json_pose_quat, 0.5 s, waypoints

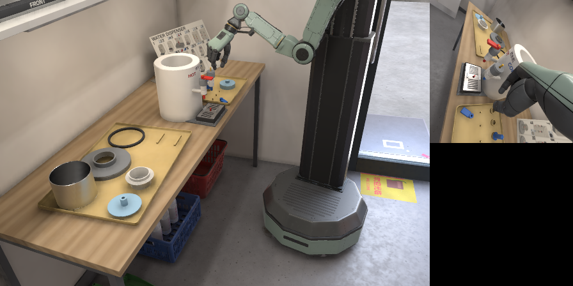R 211 -490 1008, -5 -15 -99, 92 -40 2, 12, tips 20 34 149, 21 78 150, 8 52 90, -13 48 79. Base. Camera 1676 371 1683, -71 -44 -55, -50 86 -4
{"arm": {"position": [0.211, -0.490, 1.008], "rotation": [0.051, 0.834, 0.547, -0.061], "gripper": 0.012, "thumb": [0.020, 0.034, 0.149], "index": [0.021, 0.078, 0.150], "middle": [0.008, 0.052, 0.090], "ring": [-0.013, 0.048, 0.079]}, "base": [0.000, 0.000, 0.000]}

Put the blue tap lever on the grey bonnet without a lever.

{"arm": {"position": [0.179, -0.496, 0.857], "rotation": [0.077, 0.854, 0.501, -0.114], "gripper": 0.011, "thumb": [0.020, 0.035, 0.149], "index": [0.021, 0.078, 0.149], "middle": [0.008, 0.052, 0.089]}}
